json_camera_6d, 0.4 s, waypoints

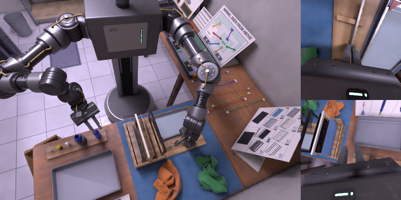R -254 137 736, 36 81 47, -76 55 -36, 22. L 200 253 960, -8 47 88, -32 -85 42, 5. Base. Camera 977, 8 -47 -88
{"right": {"position": [-0.254, 0.137, 0.736], "rotation": [0.544, 0.232, -0.806, -0.759, 0.545, -0.356], "gripper": 0.022}, "left": {"position": [0.200, 0.253, 0.960], "rotation": [-0.943, 0.250, -0.218, -0.322, -0.847, 0.423], "gripper": 0.005}, "base": [0.000, 0.000, 0.000]}

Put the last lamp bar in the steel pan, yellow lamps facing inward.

{"right": {"position": [-0.254, 0.137, 0.736], "rotation": [0.545, 0.231, -0.806, -0.759, 0.545, -0.356], "gripper": 0.022}, "left": {"position": [0.201, 0.246, 0.948], "rotation": [-0.944, 0.249, -0.218, -0.322, -0.847, 0.423], "gripper": 0.000}, "base": [0.000, 0.000, 0.001]}
